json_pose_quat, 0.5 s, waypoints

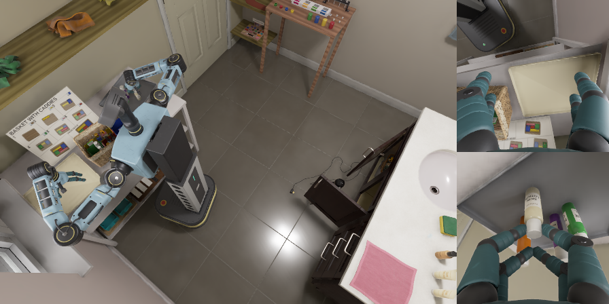R 454 -439 887, 41 -25 -88, 52 86 0, 15, tips 18 -14 130, 19 17 131, -19 6 128, -19 -6 128. L 346 314 1022, 4 -3 -100, 50 87 0, 112, tips 19 66 131, 19 -66 131, -19 -66 131, -19 66 131. Base. Camera -587 424 2210, 17 -41 -90, -94 -33 -3
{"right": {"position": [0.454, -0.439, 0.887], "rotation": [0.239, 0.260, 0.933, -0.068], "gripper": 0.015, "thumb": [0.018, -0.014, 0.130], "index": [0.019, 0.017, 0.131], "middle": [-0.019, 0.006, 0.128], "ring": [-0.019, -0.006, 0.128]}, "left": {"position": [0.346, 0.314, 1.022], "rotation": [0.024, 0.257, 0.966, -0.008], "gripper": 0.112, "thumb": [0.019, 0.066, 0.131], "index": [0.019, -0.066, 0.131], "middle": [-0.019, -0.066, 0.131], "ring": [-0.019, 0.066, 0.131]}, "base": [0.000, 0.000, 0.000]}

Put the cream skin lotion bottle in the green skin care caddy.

{"right": {"position": [0.454, -0.423, 1.000], "rotation": [0.238, 0.220, 0.944, -0.055], "gripper": 0.000, "thumb": [0.018, -0.001, 0.125], "index": [0.019, -0.003, 0.122], "middle": [-0.019, -0.003, 0.123], "ring": [-0.019, 0.004, 0.123]}}
